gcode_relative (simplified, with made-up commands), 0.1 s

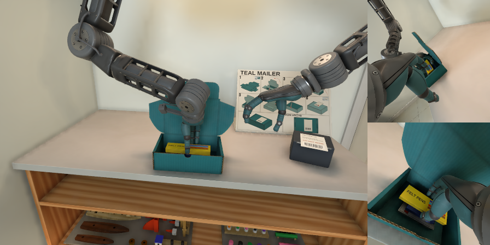R 105 -52 57, 1 0 -100, -100 -5 -1, 54, tips 15 12 125, 21 81 126, 4 81 125, -13 80 121. L 94 178 152, 3 -22 -98, 16 97 -21, 77, tips 15 -1 125, 21 -93 126, 4 -93 126, -13 -93 121. Base. Camera 738 14 387, -92 -12 -36, -14 99 2

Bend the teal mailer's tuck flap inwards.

T1 G91 G1 X0.0 Y0.0 Z0.0 A0.0 B0.0 C0.0 S52.6
T2 G91 G1 X-2.6 Y0.2 Z2.3 A-1.0 B-0.4 C-1.0 S77.0
